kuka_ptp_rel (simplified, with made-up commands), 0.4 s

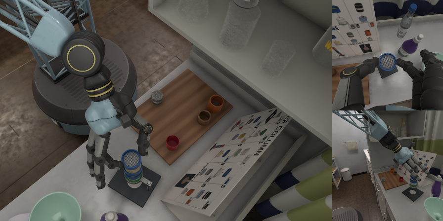R joints 75 58 68 112 75 -36 -24, 766 -322 224, 59 -16 -79, -24 -97 1, 44, tips 0 -34 176, 30 94 177, 0 33 178, -30 94 176. Torso joints 499. Camera 968 -471 909, -28 39 -87, 74 67 6

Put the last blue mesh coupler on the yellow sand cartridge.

PTP_REL {A1 -0.34, A2 0.18, A3 -0.21, A4 -0.49, A5 0.16, A6 0.03, A7 -0.26}
GRIP(29.0)
